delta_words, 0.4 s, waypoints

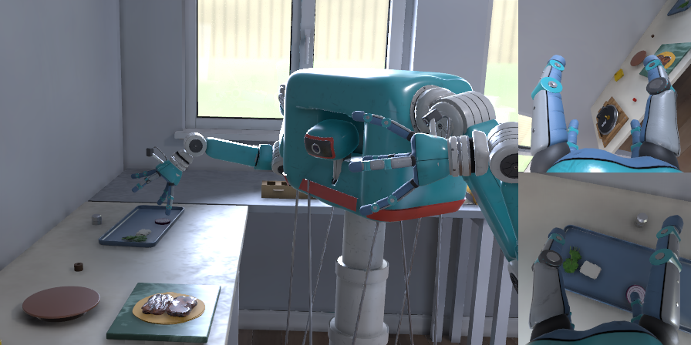R -330 454 1773, -66 74 -14, 37 47 80, 126, tips 0 -73 123, 91 0 113, 0 72 123, -93 0 111. L 164 173 902, -95 15 28, 30 11 95, 126, tips 0 73 123, 73 0 123, 0 -73 123, -73 0 123. Base. Camera 569, 0 21 98, 100 -2 0

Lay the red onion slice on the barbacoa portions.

R right 5 down 5 away 13 tipaway 3 ccw 5 tipright 5 close 24t500515500i505500496m500484500r497500497 L right 0 B500500500
